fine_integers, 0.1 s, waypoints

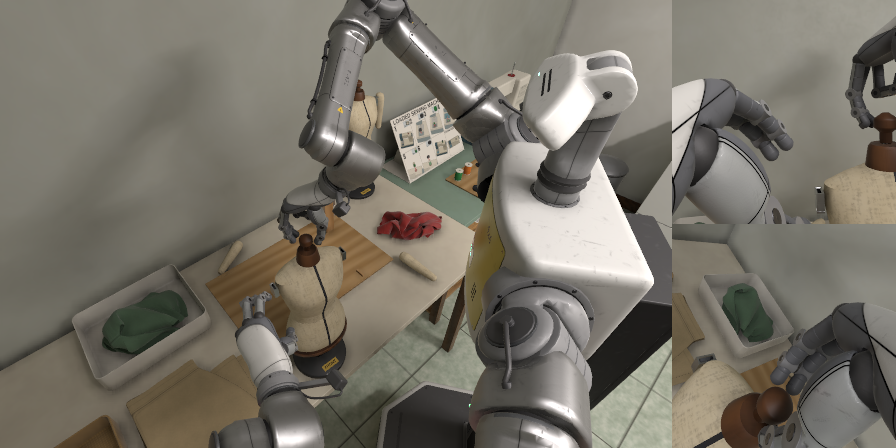R 474 -14 493, 0 0 -100, 100 -6 0, 36, tips 14 24 135, 25 77 135, 7 77 135, -11 44 71. L 477 163 458, 15 -80 -59, -74 30 -60, 61, tips 12 -13 134, 25 -89 135, 7 -89 136, -11 -44 71. Base. Camera 260 516 1063, 19 -70 -69, -97 -24 -3
47395,-1439,49260,22836,21530,46,3629,1421,2431,13454,2528,7671,13515,662,7689,13530,-1073,4355,7133,47701,16280,45796,11642,-23199,12766,6054,1236,-1256,13381,2508,-8943,13536,689,-8916,13560,-1074,-4366,7150,0,0,0

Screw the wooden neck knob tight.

47377,-1303,49291,22391,22055,130,3632,1423,2418,13449,2531,7695,13513,662,7735,13532,-1073,4289,7131,47734,16397,45748,11691,-23139,12726,6076,1258,-1241,13349,2510,-8929,13536,716,-9064,13536,-1102,-4369,7188,-2,0,1
